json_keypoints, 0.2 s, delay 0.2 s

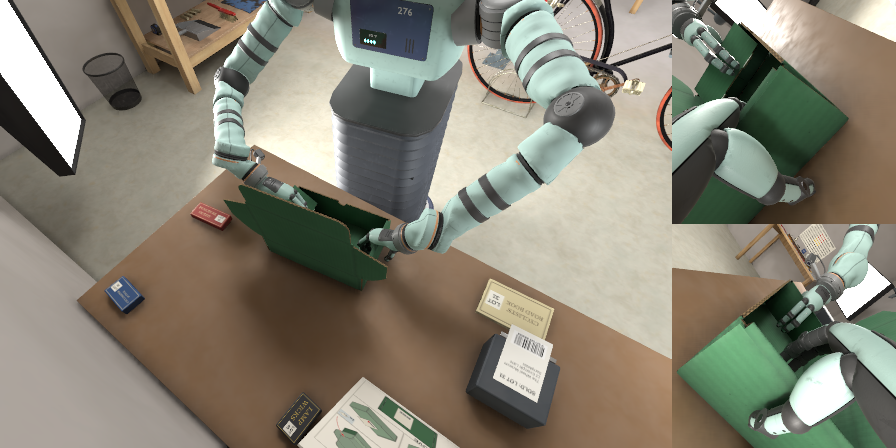R 471 -92 51, 11 27 -96, -2 96 27, 53, tips 13 8 104, 18 73 106, 3 73 105. L 474 136 14, 8 -6 -99, 3 100 -6, 36, tips 13 -15 105, 18 -63 106, 3 -64 105. Base. Camera 878 252 761, -49 -27 -83, -42 90 -5
{"right": {"points": [457.9, -124.8, 165.6, 471.1, -127.0, 40.9, 470.0, -57.1, 60.8], "thumb": [12.5, 7.6, 104.4], "index": [18.1, 73.0, 105.5], "middle": [3.4, 72.8, 105.1]}, "left": {"points": [464.9, 144.0, 133.8, 475.1, 164.1, 12.7, 473.5, 108.5, 16.1], "thumb": [12.7, -15.0, 105.0], "index": [17.7, -63.1, 105.8], "middle": [2.9, -63.6, 105.5]}, "base": [0.0, 0.0, 0.000]}

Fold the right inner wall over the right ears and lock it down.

{"right": {"points": [459.8, -127.5, 159.7, 471.9, -120.7, 37.7, 471.2, -70.1, 51.7], "thumb": [12.7, 17.2, 104.5], "index": [17.1, 64.8, 105.5], "middle": [3.4, 68.2, 105.2]}, "left": {"points": [464.9, 143.9, 124.6, 475.3, 167.1, 3.6, 473.5, 107.9, 6.6], "thumb": [12.7, -14.1, 104.0], "index": [18.0, -68.9, 106.7]}}
